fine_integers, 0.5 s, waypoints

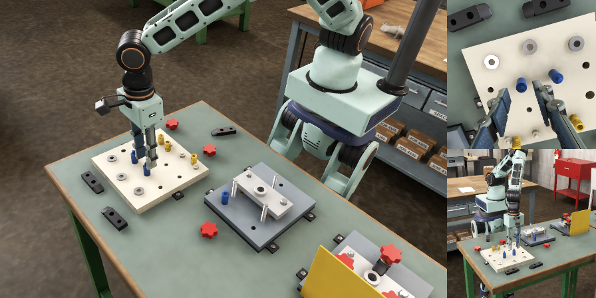R 570 -158 947, 0 0 -100, -1 -100 0, 38. Base. Camera 907 434 1543, -55 -53 -65, -73 68 7
56994,-15810,94675,31366,-138,-58,3778,0,0,0

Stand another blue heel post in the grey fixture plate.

57000,-15812,91392,31387,-110,54,3778,-39,1,0
